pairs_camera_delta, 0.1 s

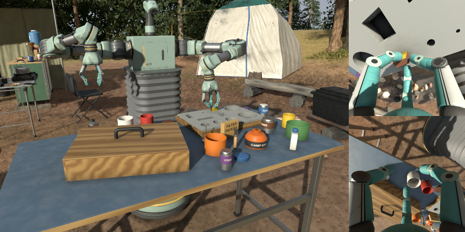R -400 -172 1239, 2 95 32, 93 -13 35, 60, tips 0 -38 146, 33 19 147, -33 19 147. L 213 -62 1401, 13 92 37, -90 27 -34, 20, tips 0 14 144, 18 -9 146, -18 -8 146. Base. Camera 462, -2 -95 -32

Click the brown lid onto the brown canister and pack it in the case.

R: position x=+0 y=+0 z=+0 rotation rx=-0.1 ry=+0.0 rz=+0.0 grip=-1 thumb thumb_x=+0 thumb_y=+0 thumb_z=+0 index index_x=+0 index_y=+0 index_z=-1 middle middle_x=+0 middle_y=+0 middle_z=-1 | L: position x=-1 y=-15 z=-5 rotation rx=+0.1 ry=+0.0 rz=+0.0 grip=+8 thumb thumb_x=+0 thumb_y=+6 thumb_z=+2 index index_x=+2 index_y=-2 index_z=+0 middle middle_x=-1 middle_y=-2 middle_z=+1 | base forward=+0 left=+0 turn_left=+0.0
